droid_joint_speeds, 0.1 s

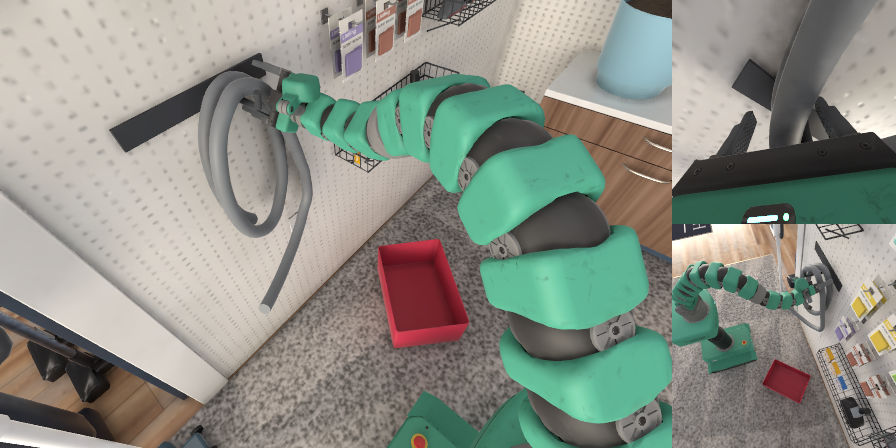R joints 26 16 2 21 -46 -19 -24, 840 -232 1075, 98 15 10, -1 59 -81, 82. Torso joints 219. Camera 230 135 1444, 46 -42 -78, -74 -67 -7

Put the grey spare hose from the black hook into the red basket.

[-0.05, 0.04, -0.02, -0.08, 0.01, 0.05, 0.12, 0.25, 0.000]
